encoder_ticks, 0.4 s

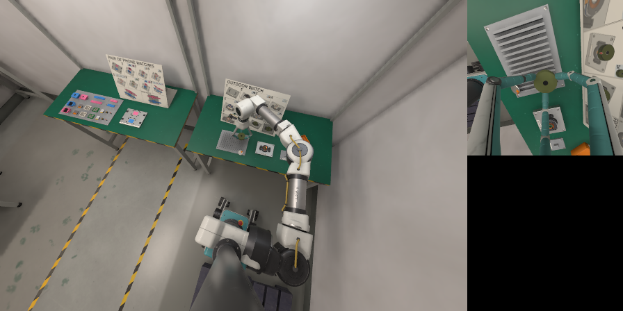R joints 100 -3 -108 51 -75 79 -88, 622 149 816, -1 0 -100, 77 -63 -1, 45, tips 0 -28 198, 26 15 199, -24 15 199. Torso joints 266. Camera 128 17 1765, 33 13 -93, 35 -94 0
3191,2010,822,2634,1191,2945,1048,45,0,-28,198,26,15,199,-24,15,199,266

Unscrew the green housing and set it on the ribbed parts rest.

3149,1919,803,2512,1198,2928,1348,30,0,3,188,-14,-11,180,14,-10,182,266
